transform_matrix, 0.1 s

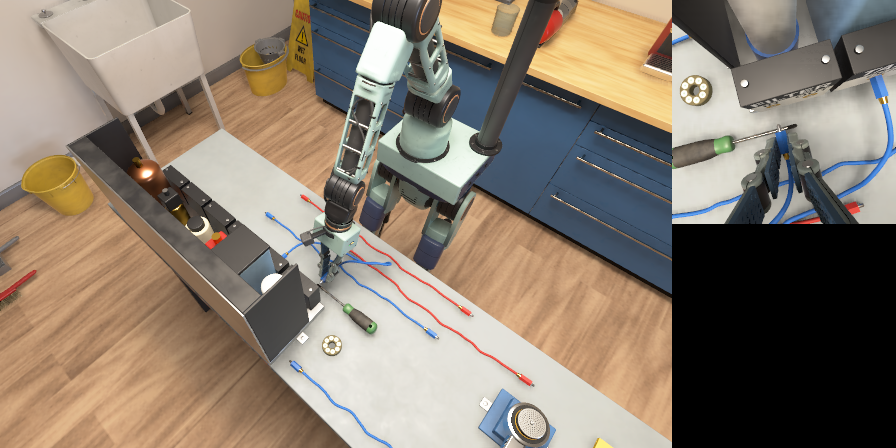R 460 21 71, 25 0 -97, -2 -100 0, 12. Base. Camera 791 365 976, -42 -39 -82, -66 75 -2
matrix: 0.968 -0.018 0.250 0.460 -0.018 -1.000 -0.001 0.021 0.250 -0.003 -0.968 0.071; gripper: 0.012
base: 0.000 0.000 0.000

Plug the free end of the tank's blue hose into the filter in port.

matrix: 0.966 -0.018 0.259 0.472 -0.017 -1.000 -0.004 0.020 0.259 -0.001 -0.966 0.069; gripper: 0.000
